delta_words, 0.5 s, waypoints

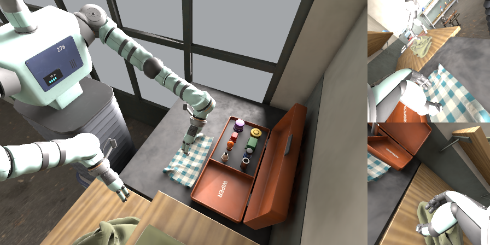R -236 671 254, 0 100 0, 67 0 -75, 36, tips 13 15 104, 18 64 105, 3 64 105. L 0 709 451, 0 100 -1, 46 1 89, 43, tips 13 -11 105, 18 -67 105, 3 -68 105. Base. Camera 1527, -3 77 64, 100 3 0

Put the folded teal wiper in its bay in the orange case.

R right 0 open 1t500500500i500500500m500500500 L left 1 down 3 away 3 cw 1 open 1t500500500i500499500m500499500 B500500500
